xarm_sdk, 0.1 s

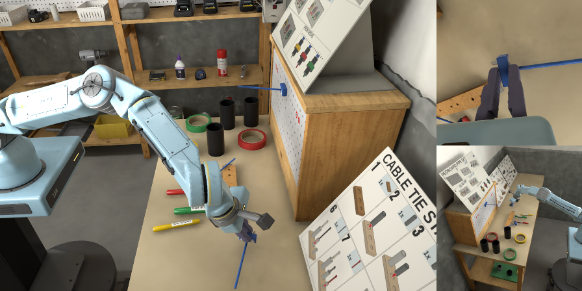R 743 -284 55, 43 7 -90, -29 -94 -21, 12. Camera 705 -761 643, -2 82 -57, 100 -1 -5
arm.set_servo_cartesian([742.6, -284.3, 55.3, -167.0, -22.7, -22.1])
arm.set_gripper_position(138)

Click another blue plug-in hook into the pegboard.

arm.set_servo_cartesian([733.7, -281.9, 64.4, -167.6, -22.3, -35.9])
arm.set_gripper_position(0)
